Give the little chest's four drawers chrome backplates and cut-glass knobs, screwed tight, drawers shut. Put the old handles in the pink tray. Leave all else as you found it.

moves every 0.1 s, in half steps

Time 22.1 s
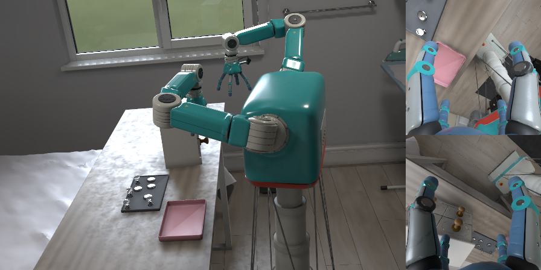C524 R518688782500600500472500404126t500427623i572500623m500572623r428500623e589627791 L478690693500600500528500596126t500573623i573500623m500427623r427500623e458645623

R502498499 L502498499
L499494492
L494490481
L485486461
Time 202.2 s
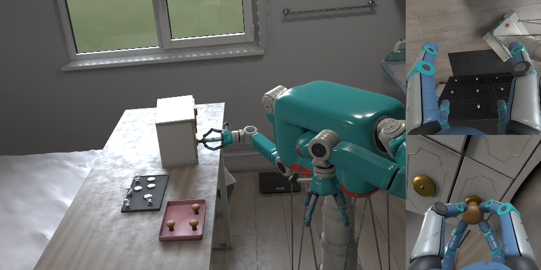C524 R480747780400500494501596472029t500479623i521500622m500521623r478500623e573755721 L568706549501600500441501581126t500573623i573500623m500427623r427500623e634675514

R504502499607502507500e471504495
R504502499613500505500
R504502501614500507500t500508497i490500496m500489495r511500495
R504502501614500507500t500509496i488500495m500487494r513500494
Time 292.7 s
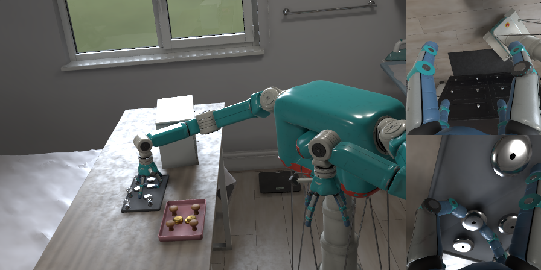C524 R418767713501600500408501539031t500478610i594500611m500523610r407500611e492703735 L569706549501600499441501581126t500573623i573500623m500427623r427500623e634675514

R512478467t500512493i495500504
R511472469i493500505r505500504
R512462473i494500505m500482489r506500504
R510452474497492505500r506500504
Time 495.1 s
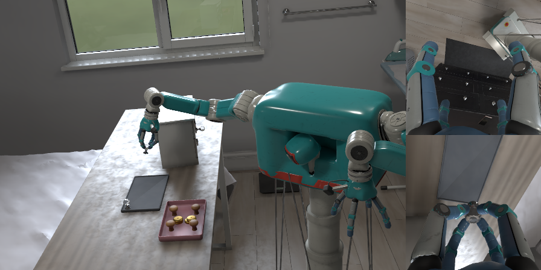C524 R420719721471596496417477551021t500483622i517500622m500517622r482500622e499698748 L587700530502600500418502557126t500573623i573500623m500427623r427500623e656668518

R603436557499480528500i487499494m499487494r513499495
R608440553499480530500i487499494m499487494r512499494
R611446550502482531500i487499494m499487494r512499494
R615452545502482533500i487499494m499487494r512499494
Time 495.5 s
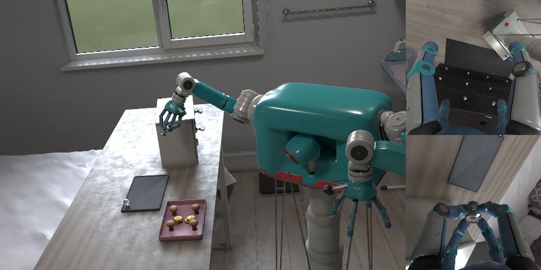C524 R445705734449585491419455537021t500483622i517500622m500517622r482500622e526704752 L587700530502600500418502557126t500573623i573500623m500427623r427500623e656668518

R617456544504482537500i487499494m499487494r512499495
R620464545505484541500i487498494m499487494r512498495
R620474547506484544500i487498494m499487494r512498495e609560427
R617490555509486548500i487498494m499487494r512498494e592572403
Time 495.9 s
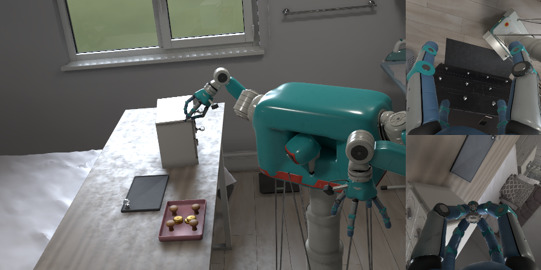C524 R471697743426566487434430525021t500483622i517500622m500517622r482500622e555715741 L587700530502600500418502557126t500573623i573500623m500427623r427500623e656668518

R608508562511488553500i487498494m499487494r513498494e571574389
R591530573514490556500i487498494m499487494r513498494e539574386
R573550583517494558500i487498494m499487494r512498495e506566401
R547568592517498553500i487498494m499487494r512498495e476558426
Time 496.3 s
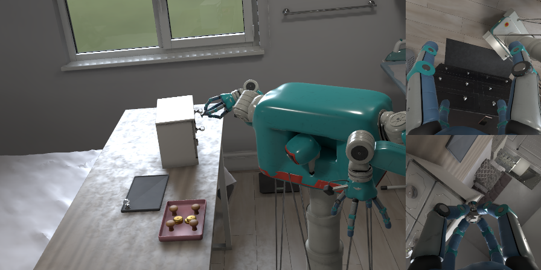C524 R489704759406531488467406513021t500483622i517500622m500517623r482500622e566729717 L587700530502600500418501557126t500573623i573500623m500427623r427500623e656668518

R525580595516502549500t500507497i489498494m499488494r511498495e454548456
R506580589514504542500t500508497i487498494m499487494r513498494e450534481
R496572577512504532500i487498494m499487494r513498494e466516498
R493554557509504522500i487498494m499487493r513498494e478508503
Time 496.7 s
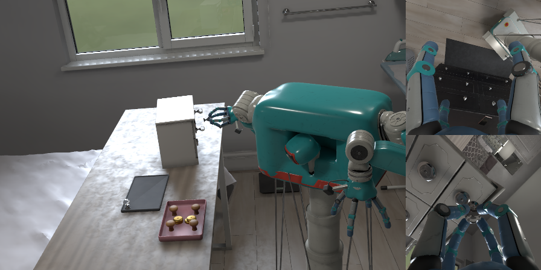C524 R490719777400504491496400504021t500483622i517500622m500517623r482500622e557735714 L587700530502600500418501557126t500573623i573500623m500427623r427500623e656668518

R495536537506504513500t500508496i487498494m499487493r512498494
R498518520t500506497i489498495m499489495r510498495
Rt500505497i492498496m499492496r508498496
R501500504500500500500i492498496m499492496r508498496
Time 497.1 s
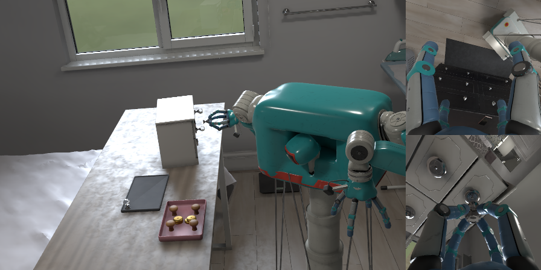C524 R489722780400500493499400502021t500483622i517500622m500517622r482500622e555736716 L587700530502600500418501557126t500573623i573500623m500427623r427500623e656668518

Ri492498496m499492496r508498496
Ri492498497m499491497r509498497
Ri492498497m499491497r509498497
Ri492498497m499491497r509498497
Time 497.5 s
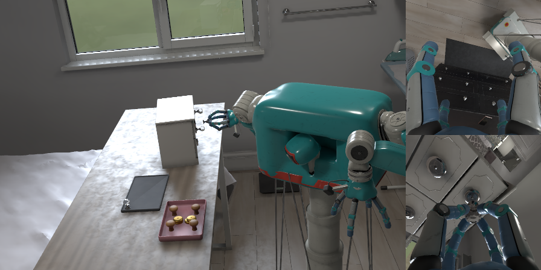C524 R489722780400500493500400502021t500483622i517500623m500517623r482500623e555736716 L587700530502600500418501557126t500573623i573500623m500427623r427500623e656668518

Ri491498496m499491496r509498496
R501500504i491498496m499491496r509498496
Ri491498496m499491495r509498496
Ri491498496m499491495r509498496
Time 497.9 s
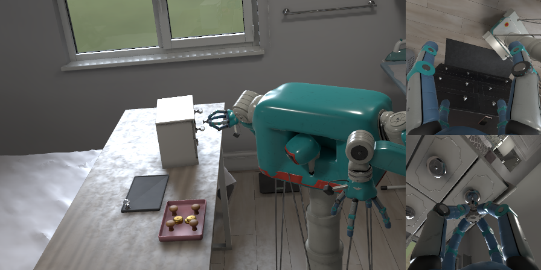C524 R489723780400500493500400502021t500483622i517500623m500517623r482500623e555736716 L587700530502600500418501557126t500573623i573500623m500427623r427500623e656668518

Ri491498496m499491496r509498496
Ri491498496m499492496r509498496
R499500504i491498496m499492496r509498496
R492500502i491498496m499491496r509498496
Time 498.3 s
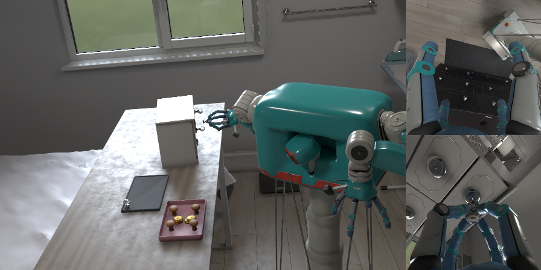C524 R488723781400500493500400502021t500483622i517500622m500517623r482500623e554736716 L587700530502600500418501557126t500573623i573500623m500427623r427500623e656668518

R484502501i491498496m499491496r509498496
R475502500500498500500i491498496m499492496r509498496
R475502500i491498496m499492496r509498496
R482500502i491498496m499492496r509498496
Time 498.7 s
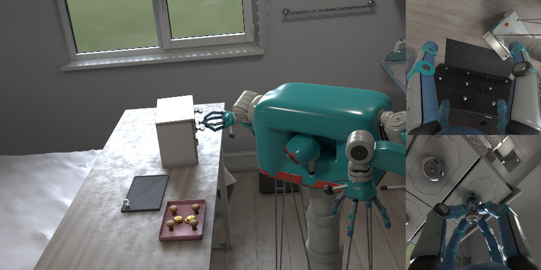C524 R483723780400500492500400502021t500483622i517500622m500517622r482500623e552736717 L587700530502600500418501557126t500573623i573500623m500427623r427500623e656668518

R488500502i491498496m499492496r509498496
R490500503i491497496m499492496r509497496
R492500502i491497496m499492496r509497496
Ri491497496m499492496r509497496
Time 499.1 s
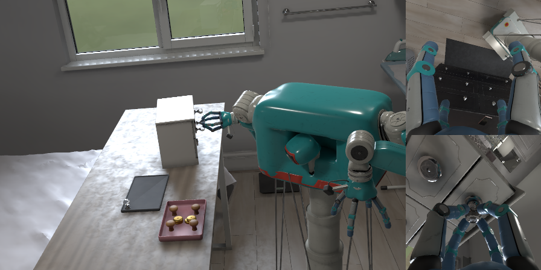C524 R481723780400500492500400502021t500483622i517500622m500517622r482500623e551736717 L587700530502600500418501557126t500573623i573500623m500427623r427500623e656668518

R499500503i491497496m499492497r509497496
Rt500506498i490497496m499491496r509497496
Ri489497495m499490495r510497495
Rt500507497i488497494m499488494r512497494
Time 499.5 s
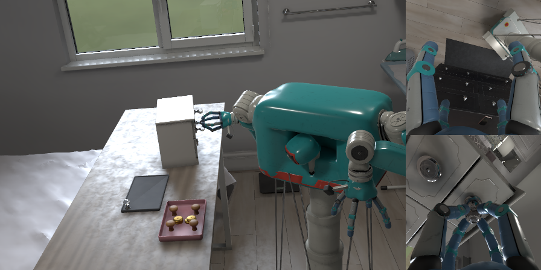C524 R481723780400500492500400502021t500483622i517500623m500517622r482500622e551737717 L587700530502600500418501557126t500573623i573500623m500427623r427500623e656668518

Rt500508496i486497493m499487494r513497494
Ri486497493m499487494r512497494
R501500502485500499500i487497493m499487494r512497494
R499500503440500496500i487497493m499487494r512497494
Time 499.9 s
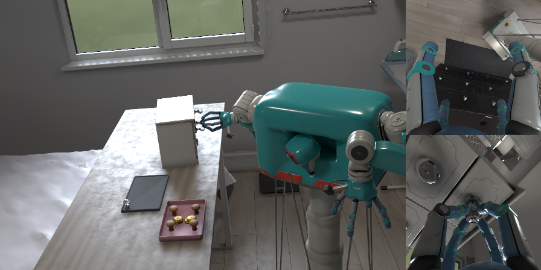C524 R481723780400500492499401512021t500483622i517500622m500517622r482500622e551736717 L587700530502600500418501557126t500573623i573500623m500427623r427500623e656668518

R499500503401498492500i487497494m499487494r512497495
R501500504383498490500i487497494m499487494r512497495
R501500504379500491500i487497494m499487494r512497495
R501500504379500491500i487497493m499487494r512497494
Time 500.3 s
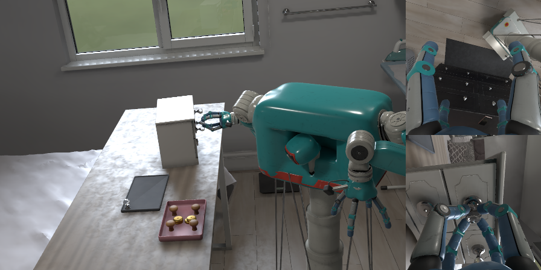C524 R481723780400499492495436576021t500483622i517500622m500517622r482500622e555735718 L587700530502600500418501557126t500573623i573500623m500427623r427500623e656668518

R501500504381500490500i487497493m499487494r512497494
R501500504381500490500i487497493m499487494r512497494
R501500504379500491500i487497494m499487495r512497495e518496492
R501500504379500491500i487497494m499487494r512497494
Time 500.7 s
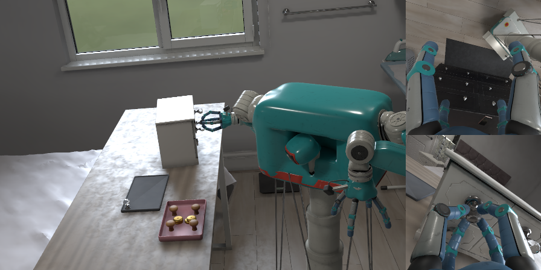C524 R481723780400499493493531595021t500483622i517500622m500517622r482500622e559732718 L587700530502600500418501557126t500573623i573500623m500427623r427500623e656668518

R501500504381500490500i487497494m499488494r512497494
R501500504381500490500i487497494m499487494r512497494
R502502506379500491500i487497494m499488494r512497494
R502502506379500491500i487497494m499488494r512497494
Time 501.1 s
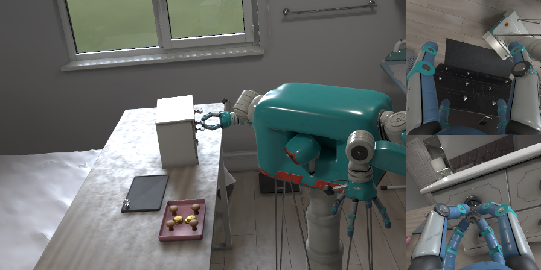C524 R480723780400499494497593536020t500483622i517500622m500517622r482500622e565729720 L587700530502600500418501557126t500573623i573500623m500427623r427500623e656668518

R501502504379500491500i487497494m499488494r512497494
R501502504381500490500i487497494m499488494r512497494
R504502505396500492500i487497494m499488494r512497494
R508502504439500494500i487497494m499488494r513497494
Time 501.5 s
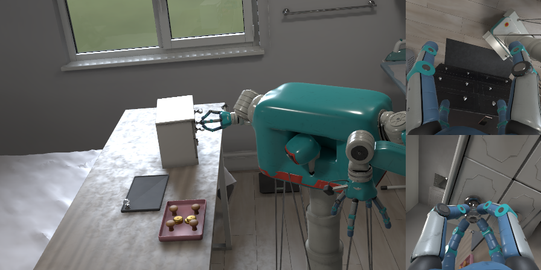C524 R480723780400500494502593464020t500483622i517500622m500517622r482500622e570723722 L587700530502600500418501557126t500573623i573500623m500427623r427500623e656668518

R512502505i487497494m499488494r513497494
R518500505i487497494m499488494r512497494
R523500505500500500500i487497494m499488494r512497494
Ri487497494m499488494r512497494
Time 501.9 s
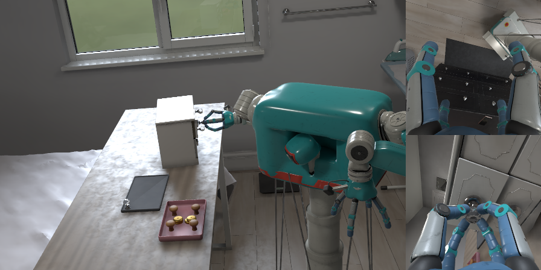C524 R484723780400500494503589455020t500483622i517500622m500517622r482500622e572723722 L587700530502600500418501557126t500573623i573500623m500427623r427500623e656668518

Ri487497494m499488494r512497494
Ri487497493m499488494r512497494
Ri487497493m498488494r512497494
R499500503i487497493m498488494r512497494
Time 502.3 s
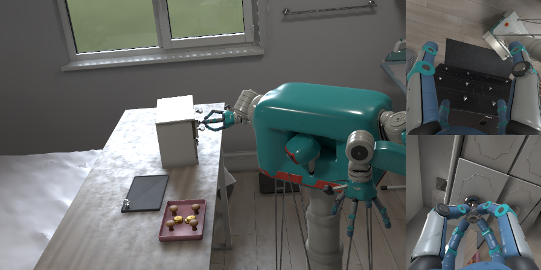C524 R484723780400500494503589455021t500483622i517500622m500517622r482500622e572722722 L587700530502600500418501557126t500573623i573500623m500427623r427500623e656668518

R492500502i487497494m498488494r512497494
R486500502i488497494m498488494r513497494
R484502501i488497494m498488494r513497494
R488502502t500506498i492498497m499492497r508498497
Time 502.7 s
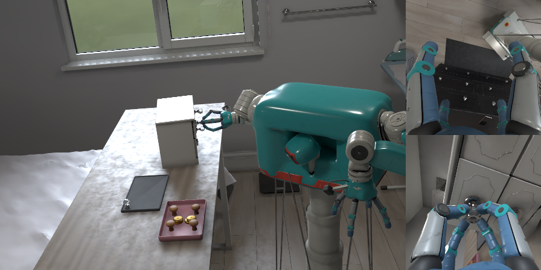C524 R481723780400500494503589455020t500483622i517500622m500517622r482500622e571723722 L587700530502600500418501557126t500573623i573500623m500427623r427500623e656668518

R494502502500498500500t500501499i498499499m500498499r502499499
R498502501518496503500t500499500i501500500m500501500r499500500
R501500502561498506500t500498500i502500500m500502500r498500500
R503500503599500508500t500497500i503500500m500504500r497500500
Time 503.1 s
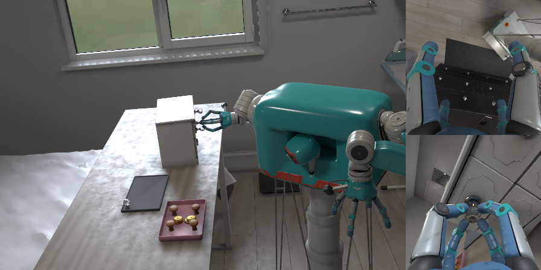C524 R481723780400500493501599484025t500481622i518500622m500519623r480500622e569724722 L587700530502600500418501557126t500573623i573500623m500427623r427500623e656668518

R503500503616500508500t500496500i504500500m500504500r496500500
R503500503619500510500r498500500
R501500504619500510500i504500500m500503500r498500500
R501500504619500510500t500498500m500503500r498500500
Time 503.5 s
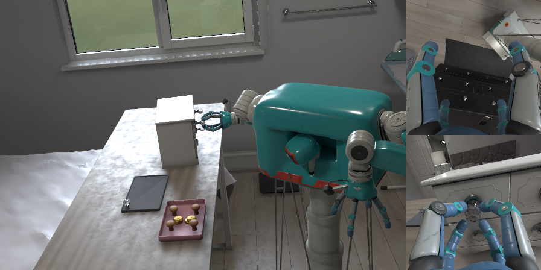C524 R481723780400500493495574567032t500477622i522500622m500522623r478500622e564729720 L587700530502600500418501557126t500573623i573500623m500427623r427500623e656668518

R503498503619500510500i503500501r498500501
R503498503619500510500t500498501r498500501
R501498504619500510500m500502501
R501500504619500510500i501500500r499500500
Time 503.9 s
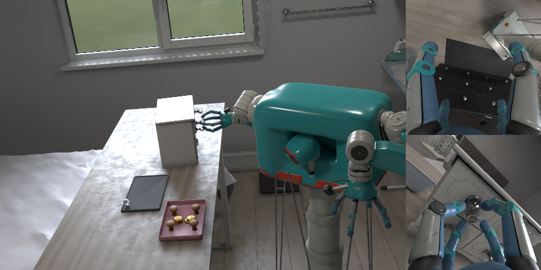C524 R481723780400500493493495600036t500475623i525500623m500525623r475500623e559732718 L587700530502600500418501557126t500573623i573500623m500427623r427500623e656668518

R501500504619500510500
R503500503619500510500
R501500502619500510500
R501500502619500510500t500501500i499500500m500498500r501500500
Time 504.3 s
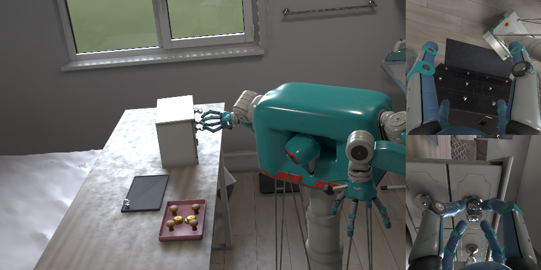C524 R481723780400500493495426567037t500475623i525500623m500525623r475500623e555735717 L587700530502600500418501557126t500573623i573500623m500427623r427500623e656668518

R501498504619500510500t500505498i494500498m500493497r506500498e474518483
R503500503604500508500t500505500i495500500m500494500r505500500
R501500502558500504500t500505500m500495500
Rt500503501i497500501r503500501
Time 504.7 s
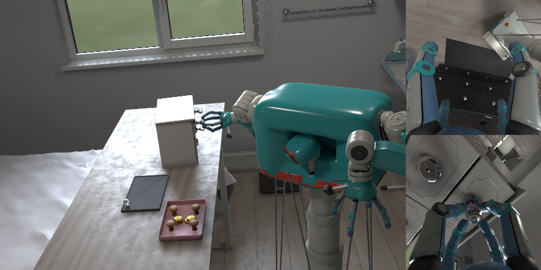C524 R481723780400500493500400503026t500480623i521500623m500520623r479500623e551737717 L587700530502600500418501557126t500573623i573500623m500427623r427500623e656668518

Rt500504500i496500500m500496500r504500500
Rt500501499i498500499m500498499r501500499
Rt500505498i493500497m500492497r506500497
Rt500508496i489500495m500487494r511500495
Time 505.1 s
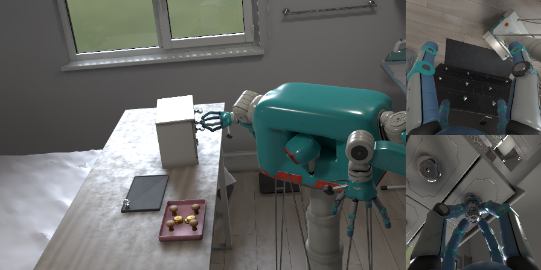C524 R481723780400500493500400503023t500482623i518500622m500518623r482500622e551737717 L587700530502600500418501557126t500573623i573500623m500427623r427500623e656668518

R501500504485500499500t500510496i487500494m500485493r513500494
R499500504442500496500m500486493
R499502504401500492500r511500495
R501500504384500492500t500508496r510500495
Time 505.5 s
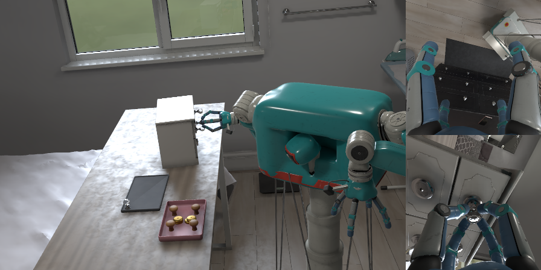C524 R481723780400500493496414551022t500483623i517500622m500517622r483500622e552736717 L587700530502600500418501557126t500573623i573500623m500427623r427500623e656668518

R501500504381500490500
R501500504381500490500
R501500504381500490500
R501500502381500490500
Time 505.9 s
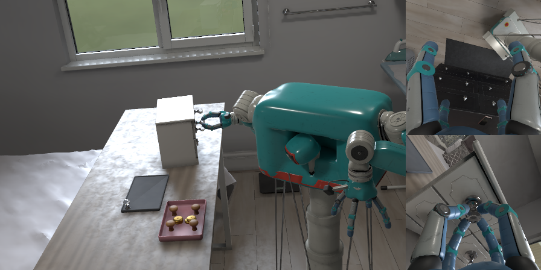C524 R480723780400500493493486599022t500482623i517500622m500517622r483500622e557733718 L587700530502600500418501557126t500573623i573500623m500427623r427500623e656668518

R501500502381500490500e517496494
R501500502381498490500
R499502503381500490500
R501502504381500490500
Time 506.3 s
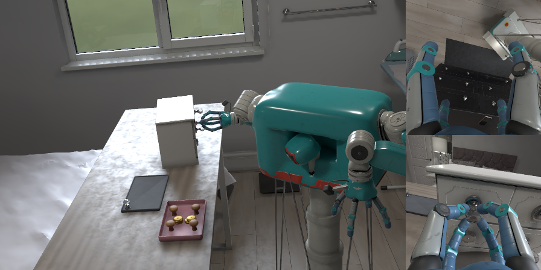C524 R480723780400500493495568573022t500482623i517500622m500517622r483500622e562731719 L587700530502600500418501557126t500573623i573500623m500427623r427500623e656668518

R501500504381500490500
R499500504381500490500
R501502504381500490500
R501502502381500490500
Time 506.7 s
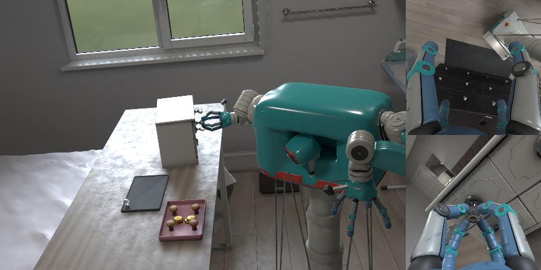C524 R480723780400500493500600505022t500482622i517500622m500517622r483500622e567726721 L587700530502600500418501557126t500573623i573500623m500427623r427500623e656668518

R499502503396500492500t500506497i493500497m500492496r507500497
R499502504442500496500t500501499i498500499m500498499r502500499
R501502504497500499500t500499500i501500500m500501500r499500500
R503500503556500503500t500498500i503500500m500502500r498500500
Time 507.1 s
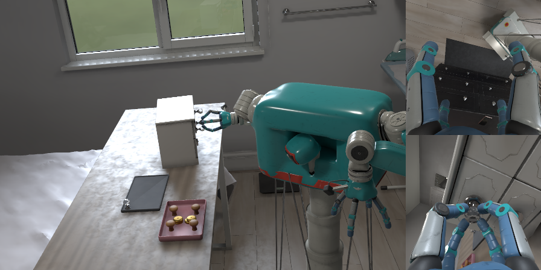C524 R480723780400500493502594467024t500481623i518500622m500518622r481500622e569724722 L587700530502600500418501557126t500573623i573500623m500427623r427500623e656668518

R506500504599500508500t500497500i504500500m500503500r497500500
R505500503617500510500t500496500i504500500m500504500r496500500
R503500503619500510500
R501498504619500510500t500497500i503500500m500504500
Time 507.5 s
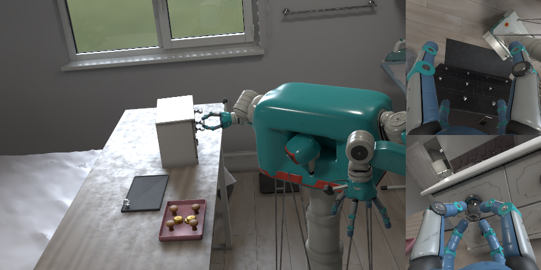C524 R481723780400500493496587550032t500477623i522500622m500522622r478500622e565728720 L587700530502600500418501557126t500573623i573500623m500427623r427500623e656668518

R501500504618500508500i503500501r498500501
R501500504618500508500m500503501r498500501
R501498504619500510500i502500501
R503500503617500510500
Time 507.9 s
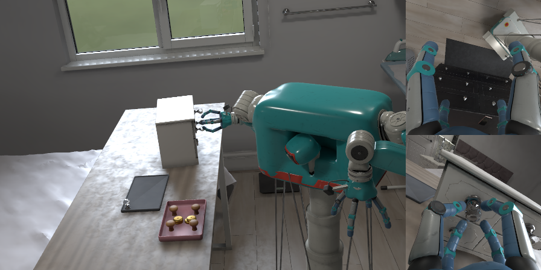C524 R481723780400500493493516598036t500476623i524500623m500525623r476500623e560732719 L587700530502600500418501557126t500573623i573500623m500427623r427500623e656668518

R503500503619500510500r499500500
R501500504619500510500
R501500502619500510500
R501500504619500510500t500499501
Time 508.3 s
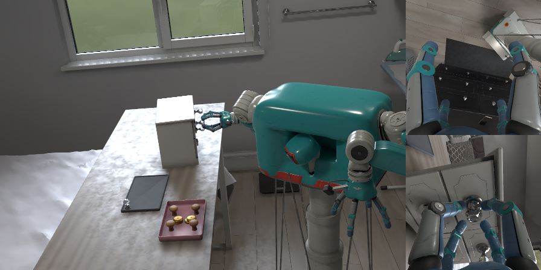C524 R481723780400500493495433574036t500476623i525500623m500525623r475500623e555735717 L587700530502600500418501557126t500573623i573500623m500427623r427500623e656668518

R501500504618500508500i499500500m500498500r501500500
R503498503616500508500t500503499i494500498m500493498r506500498e475518483
R501498502602500509500t500505500i495500500m500495500r505500500
R501500502559500506500t500505500m500495500
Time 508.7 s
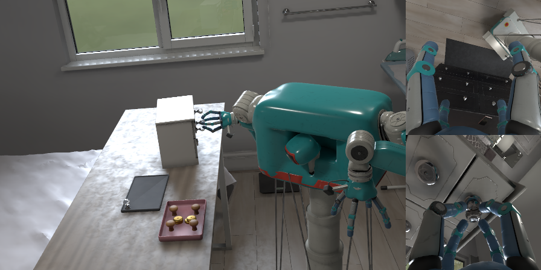C524 R481723780400500493500400506029t500478623i521500622m500520623r479500622e550737717 L587700530502600500418501557126t500573623i573500623m500427623r427500623e656669518

R501500502t500504501i497500501m500497501r503500501
Rt500505500i496500500m500496500r504500500
Rt500503499i496500499m500496499r504500499
R501500504t500505497i491500496m500491496r508500496
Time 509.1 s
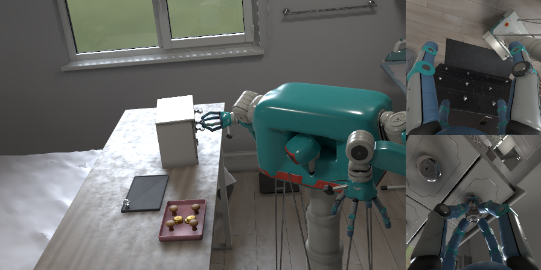C524 R481723780400500493500400503023t500482623i519500623m500518623r481500623e550737717 L587700530502600500418501557126t500573623i573500623m500427623r427500623e656668518

Rt500507496i488500494m500487494r512500494
R501500504485500499500t500507496i488500494m500487494
R501500504441500494500i488500494m500488494
R501500502400500490500t500507497
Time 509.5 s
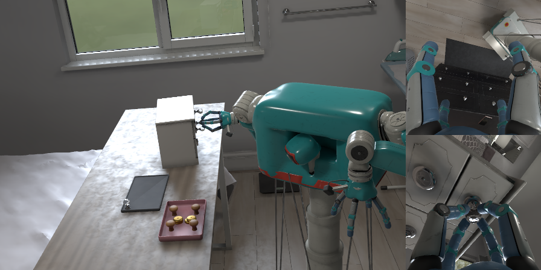C524 R480723780400500493498405532021t500483622i518500622m500517623r483500622e551737717 L587700530502600500418501557126t500573623i573500623m500427623r427500623e656668518

R501500502386500491500m500488494r511500495
R501500502381500490500i487500494r512500494
R501500504381500490500
R501500504381500490500
